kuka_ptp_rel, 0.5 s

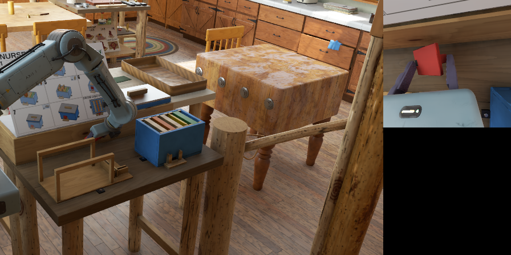R joints -12 60 -13 91 49 67 19, 612 162 62, -6 64 -77, 100 10 0, 64. Torso joints 580. Base. Camera -177 -1152 852, 63 65 -43, 75 -65 10

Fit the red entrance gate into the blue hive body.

PTP_REL {A1 8.41, A2 0.96, A3 -0.13, A4 -6.83, A5 -15.29, A6 10.68, A7 -5.64}
GRIP(56.6)
